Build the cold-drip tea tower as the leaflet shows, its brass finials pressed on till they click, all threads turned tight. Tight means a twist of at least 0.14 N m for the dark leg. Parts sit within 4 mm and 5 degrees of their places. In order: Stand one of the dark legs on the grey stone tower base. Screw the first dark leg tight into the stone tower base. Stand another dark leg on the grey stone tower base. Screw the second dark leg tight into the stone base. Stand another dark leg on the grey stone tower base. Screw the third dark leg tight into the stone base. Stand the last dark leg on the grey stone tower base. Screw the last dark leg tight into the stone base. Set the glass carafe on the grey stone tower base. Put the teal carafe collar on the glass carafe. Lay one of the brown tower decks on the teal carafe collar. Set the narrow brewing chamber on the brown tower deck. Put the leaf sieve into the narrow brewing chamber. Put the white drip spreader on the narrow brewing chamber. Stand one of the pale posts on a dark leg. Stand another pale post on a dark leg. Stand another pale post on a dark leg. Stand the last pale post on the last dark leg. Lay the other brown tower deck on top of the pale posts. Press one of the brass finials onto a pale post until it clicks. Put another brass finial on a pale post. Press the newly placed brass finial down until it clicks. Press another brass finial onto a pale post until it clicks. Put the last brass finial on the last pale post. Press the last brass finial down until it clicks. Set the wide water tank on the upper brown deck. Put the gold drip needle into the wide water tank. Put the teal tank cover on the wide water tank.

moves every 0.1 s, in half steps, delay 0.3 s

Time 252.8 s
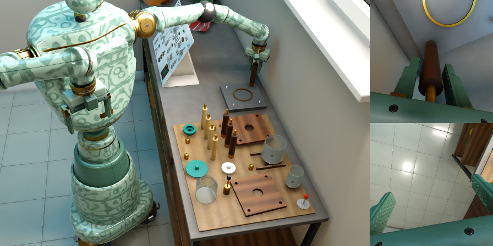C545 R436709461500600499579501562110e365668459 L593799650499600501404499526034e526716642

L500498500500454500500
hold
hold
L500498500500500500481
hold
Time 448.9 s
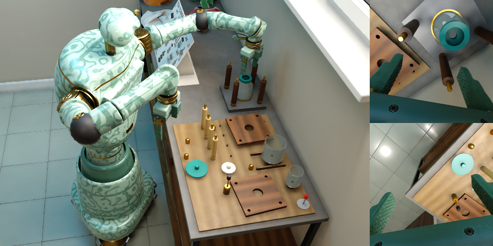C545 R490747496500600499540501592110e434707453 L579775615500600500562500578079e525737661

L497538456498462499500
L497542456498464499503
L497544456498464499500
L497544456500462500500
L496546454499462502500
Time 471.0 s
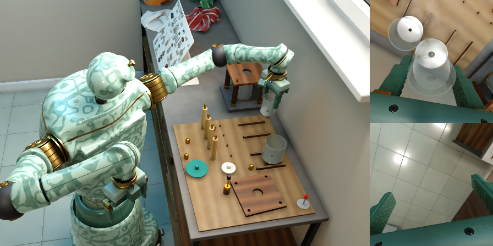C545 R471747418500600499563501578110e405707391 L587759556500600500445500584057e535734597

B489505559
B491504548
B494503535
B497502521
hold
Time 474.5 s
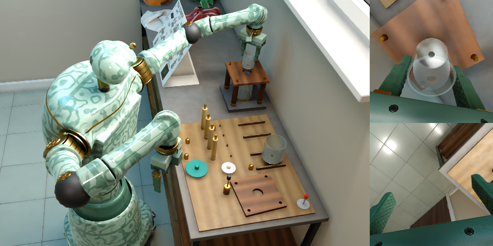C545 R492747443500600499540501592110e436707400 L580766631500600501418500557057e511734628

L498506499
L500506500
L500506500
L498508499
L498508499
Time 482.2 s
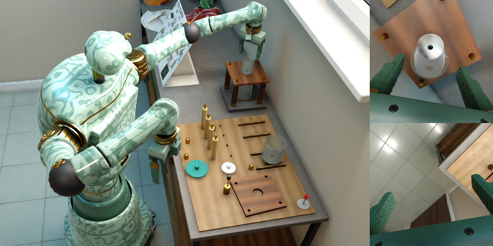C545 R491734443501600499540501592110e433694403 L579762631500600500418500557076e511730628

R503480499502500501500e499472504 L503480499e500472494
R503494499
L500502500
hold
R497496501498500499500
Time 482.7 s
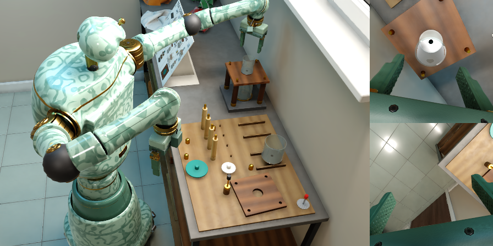C545 R492726443500600499540500592110e432686404 L579754631501600500418500557076e511722626

hold
L492498499
L480498497
L458498492
L432498487
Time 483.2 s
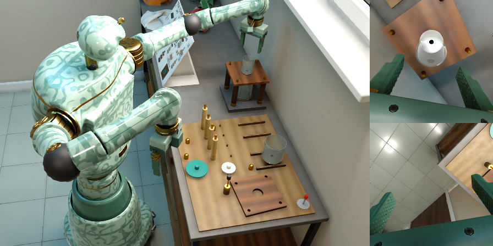C545 R492727443500600499540501592110e432686404 L579754631501600500418501557076e510722627

L414498484
L410498483
L424500486
L446500490
L471500493
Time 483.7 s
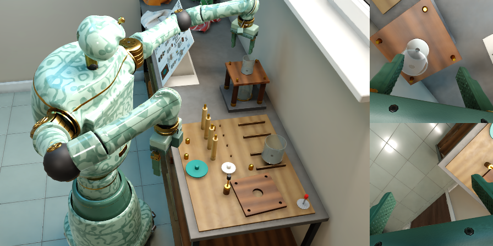C545 R492727443500600499540501592110e432686404 L565754628501600501418501557076e495724640

hold
hold
hold
hold
hold
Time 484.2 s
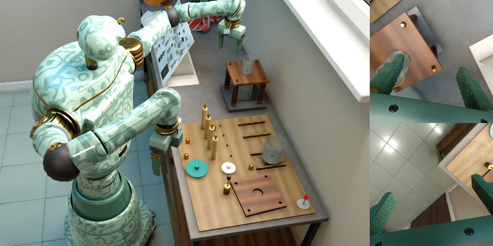C545 R492727443500600499540501592110e432686404 L555754626501600500418500557076e489724644

B502499497
B505496493
B508493487
B511491482
B515489477
B518486473
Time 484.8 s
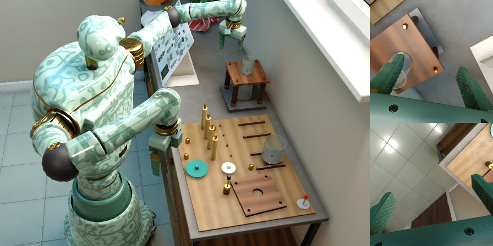C545 R492726441500600499541501591110e431686402 L557754623501600500418500558076e492724640

R501500498 B520484469
B522482465
B524481461
B526479458
B528477456
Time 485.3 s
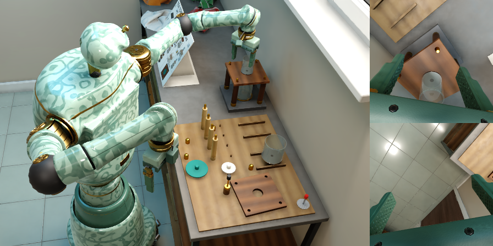C545 R488727423500600499549501587110e424686390 L571754599501600500424500565076e509724621

B529476455
B529476454
B529476453
B530476453
B529476454
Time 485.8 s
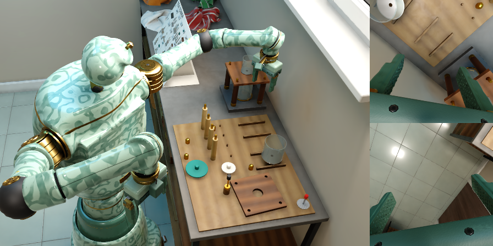C545 R479727396500600499562501578110e409686373 L588754557501600500435500576076e530724587

B528476455
B527477456
B526479459
B524481463
B522483466
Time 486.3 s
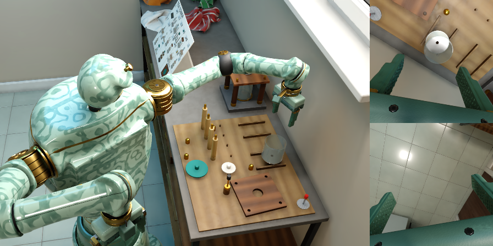C545 R464727369500600499574501567110e392686358 L598754509501600500449500586076e547724550

B520485470
B517487473
B514489478
B511491483
B507494489
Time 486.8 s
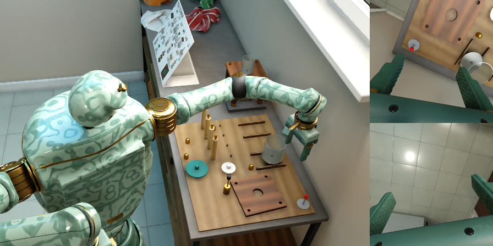C545 R451727351500600499582501557110e378686349 L601754473501600500460500592076e555724521

B504497494
hold
hold
hold
hold
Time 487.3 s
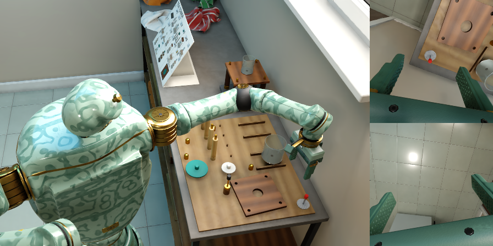C545 R445727344500600499585501553110e374686346 L601754459501600500464500593076e557724512

L503508503500498500500
L509522510500496500488
L519546518500490500500
L527566526500486500479
L532582531500484500500
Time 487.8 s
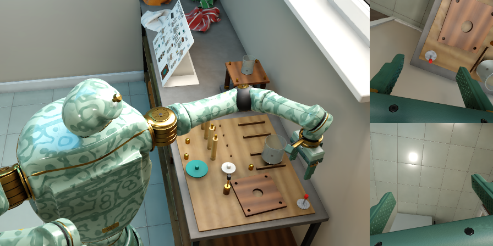C545 R445727344500600499585501553110e374686346 L601756460501600500464500593076e556724512

L535590535500482500496
L539594534500482500500
L543594533500484498500
L544594528500488498500
L545594524500490498500
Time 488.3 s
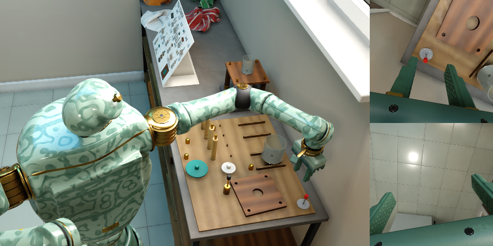C545 R445727344500600499585501553110e374686346 L609775467499600501451499587040e555725514

L544588518
L540576513500496498500
L531554509
L518534506
L507514502
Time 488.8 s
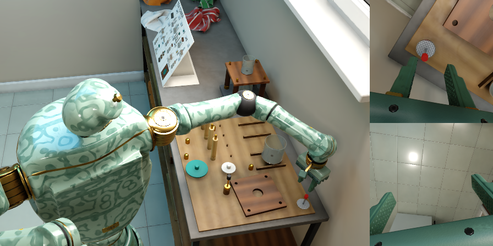C545 R445727344500600499585501553110e374686346 L620799473499600500444499583040e559730506

L502504500
hold
hold
hold
hold
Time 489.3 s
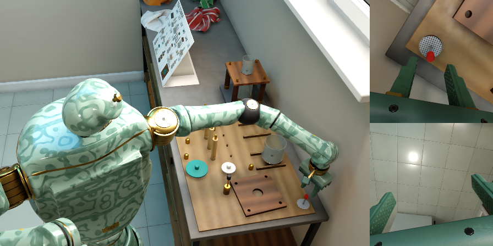C545 R445727344500600499585501553110e374686346 L624805474500600500443500582040e560732503

L500498498
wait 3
L500510500
L500522500
L500532500
L500536502
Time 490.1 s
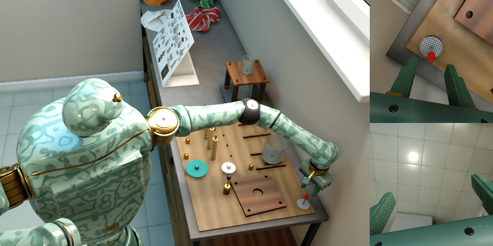C545 R445727344500600499585501553110e374686346 L624806474500600500443500582040e560732503

L498532500
L498524500
hold
hold
L500500500
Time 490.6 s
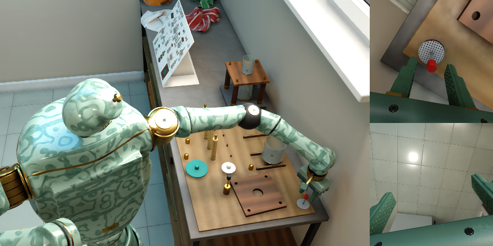C545 R445727344500600499585501553110e374686346 L624814474500600500443500582040e561735500

L500500500500500500460
hold
hold
hold
hold
hold
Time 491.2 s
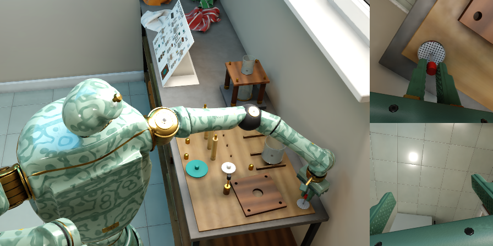C545 R445727344500600499585501553110e374686346 L624815474500600500443500582013e561735500

L500492502
L500484502
L498480500
L498482500
L500488500
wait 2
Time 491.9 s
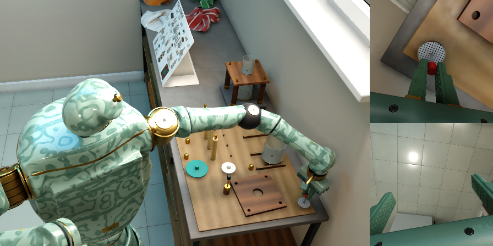C545 R445727344500600499585501553110e374686346 L624812474500600500443500582013e561734501

hold
L498498500
R499490502e499492502 L498490500e499490502
R499476502e498476507 L499476502e497480503
R497460503e498460511 L500460502e495472503
R497450503e499454513 L499450502e495470505
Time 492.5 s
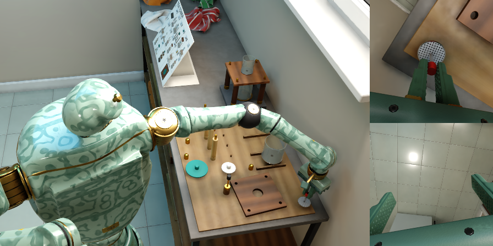C545 R445727344500600499585501553110e374685347 L624811474500600500443500582013e561733501

R498452500e500456510 L498452500500500498500e495470505
R500454500e500456508 L500456498e494468501
R500456500e498452509 L500456500500500500500e497466497
R500452500e498450511 L498452500e497464497
R498452500e498452511 L498452500e496464499
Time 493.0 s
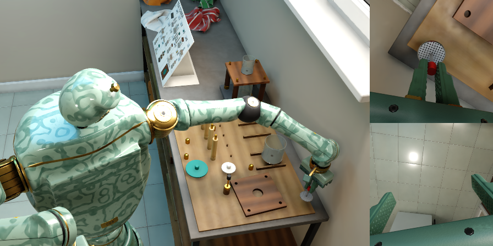C545 R445716345500600499585501553110e374674349 L624800474501600500443501582013e559726502

R498458500e500456508 L500456500e497468497
R500462500e499458506 L500460500e497470495
R501458498e499456506 L500458500e497468495
R500458498e499454506 L498460500e497468495
R500468500e499458504 L498466500e496472491
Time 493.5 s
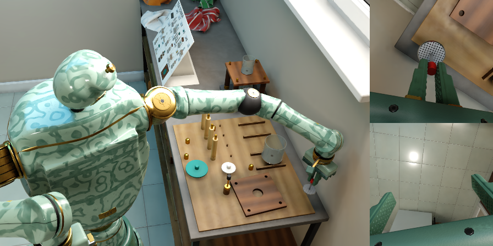C545 R445704345499600499585501553110e374662352 L624788474500600500443500582013e558717501

R500482500 L498480500e500486492
Le499502496
L500500500
hold
hold
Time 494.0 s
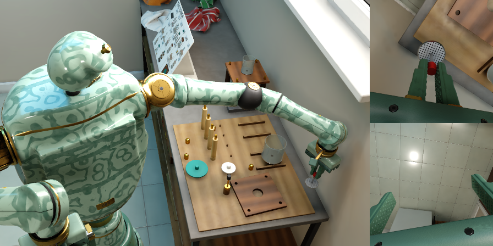C545 R445696345499600499585501553110e374654352 L624781474500600500443500582013e557712500

hold
B499500500
B495502500
B490504500
B484506500
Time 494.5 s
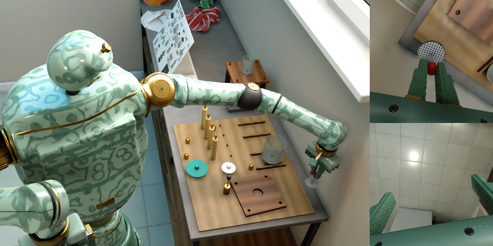C545 R445696344500600499585501553110e374654353 L624781474501600500443500582013e557712500

B478508500
B473511500
B468513500
B464514500
B460516500
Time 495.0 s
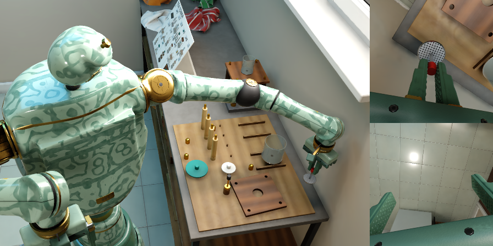C545 R444696352500600499585501553110e372654362 L622781482501600500443500582013e556712509

B455518501
B452519501
B450519500
B448520500
B446521501
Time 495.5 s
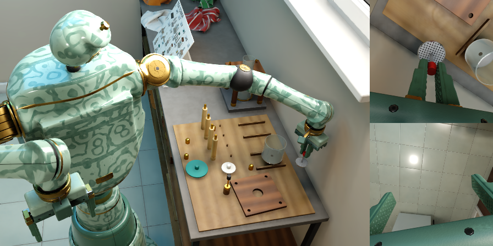C545 R440696374500600499585501553110e368654385 L619781504501600500443500582013e551712533

B446521501
B445521500
B446521500
B447521500
B449520501
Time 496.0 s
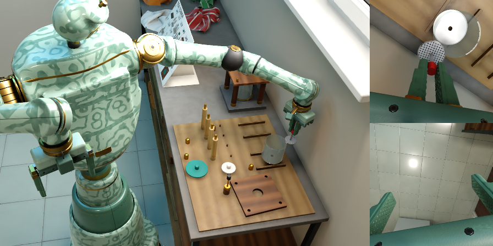C545 R435696403500600499585501553110e363654414 L613781533501600500443501582013e546712562

B451519501
B454518500
B457517500
B461516500
B465514501
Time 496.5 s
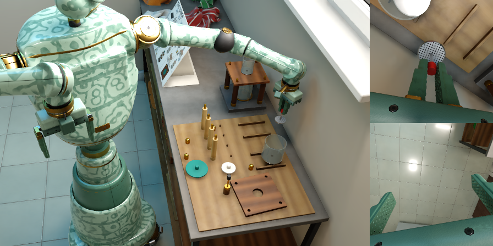C545 R429696432500600499585501553110e358654442 L608781562501600500443501582013e541712590

L500500500500500502500 B470512500
B475509500
L499498496 B481507500
B486505501
B492504500
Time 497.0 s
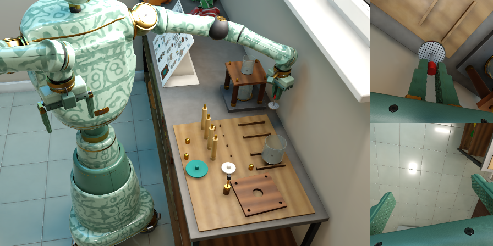C545 R426696451500600499585501553110e354654460 L604781582500600500443500582013e537712607

hold
hold
hold
hold
hold
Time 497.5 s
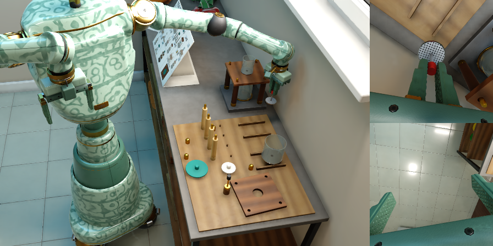C545 R425696457500600499584501553110e354654464 L603781587500600500443500582013e537712611

hold
hold
hold
R498500500
hold
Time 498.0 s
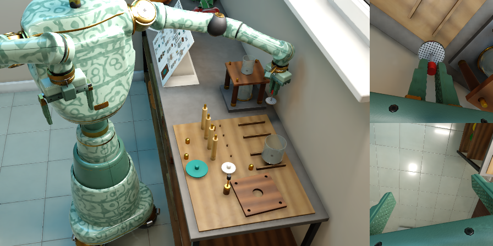C545 R425696456500600499584501553110e354654464 L603781587500600500443500582013e537712611

hold
L492494502
L484490500
L474484502500498500500
L466482504
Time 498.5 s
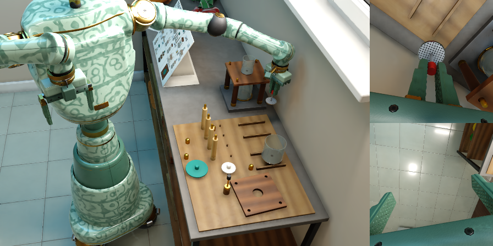C545 R425696456500600499584501553110e354654464 L603781586500600500443500582013e536712612

L459474510498496500500
L450466516498494500500
L444452532499492502500
L440440551500488502500
L447430564499486502500
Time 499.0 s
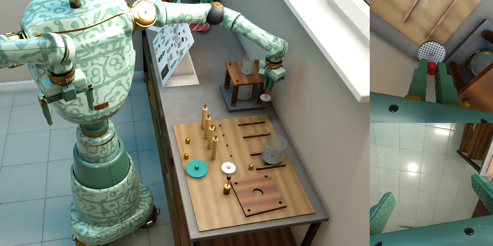C545 R425696456499600499584501553110e354654464 L594775588501600500440501580013e534703626

L459424569499484502500
L470420571499484502500
L476422573500484502500
L480436573500484502500e456450533
L483456568500484502500
